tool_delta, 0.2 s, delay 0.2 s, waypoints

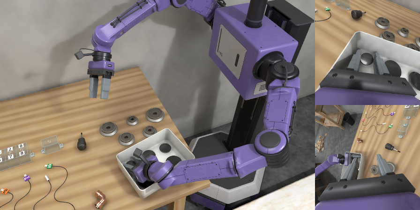R -213 722 768, -9 71 -70, -76 40 51, 54. L -100 936 619, -61 55 58, 69 0 73, 39. Camera 958, 0 71 71, 100 0 0

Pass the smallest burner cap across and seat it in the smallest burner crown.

R500500500499500499500 L567500466500500500490
